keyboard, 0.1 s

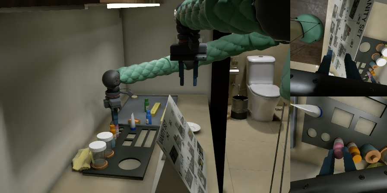R -166 524 1247, 0 100 0, 35 0 -94, 20. L 131 239 873, 0 100 0, -98 1 20, 30. Base. Camera 620, -1 31 95, 100 4 0

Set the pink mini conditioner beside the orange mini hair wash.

R> f2 x8
